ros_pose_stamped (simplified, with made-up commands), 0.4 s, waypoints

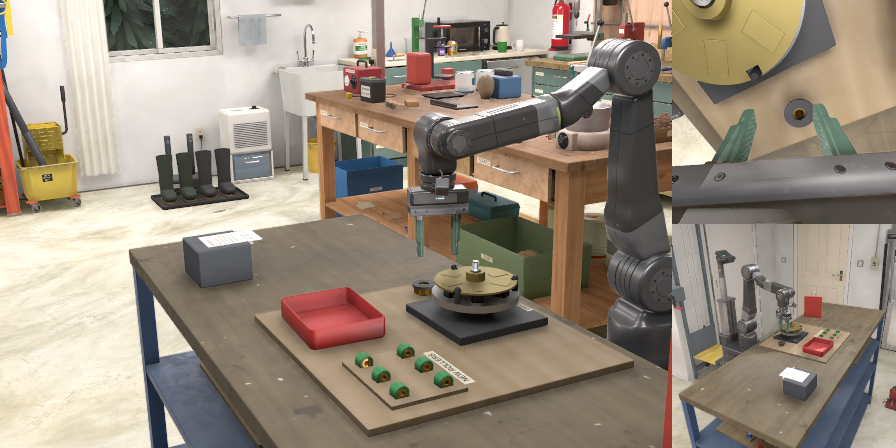R 486 -93 1200, 0 0 -100, 96 -27 0, 56. Base. Camera 1196 1336 1705, -32 -91 -27, -94 34 -3
pose: {position: {x: 0.4860, y: -0.0925, z: 1.2000}, orientation: {x: 0.797, y: 0.604, z: 0.000, w: 0.001}}
gripper: {position: 0.0557}
base: {forward: 0.0000, left: 0.0000, turn_left: 0.000}

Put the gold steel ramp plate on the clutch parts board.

pose: {position: {x: 0.4696, y: 0.0081, z: 1.2322}, orientation: {x: 0.867, y: 0.498, z: 0.002, w: 0.000}}
base: {forward: 0.0000, left: -0.0001, turn_left: 0.000}
